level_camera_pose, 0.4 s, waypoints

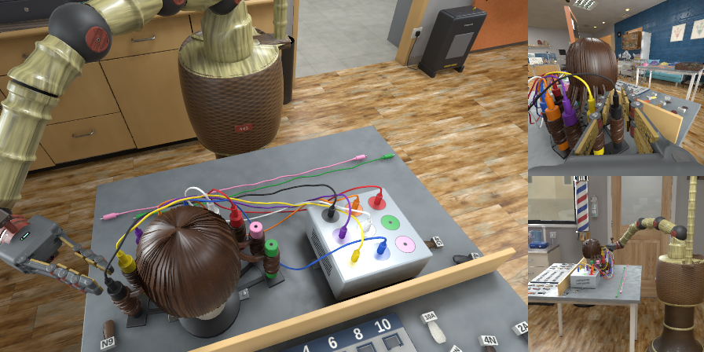R -307 507 239, 92 4 -40, -40 -1 -92, 22. Base. Camera 674, -2 74 68, 100 2 0
R423627310592504460460499408022 B500500500

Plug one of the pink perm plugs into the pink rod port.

R410609325585545473465509407022
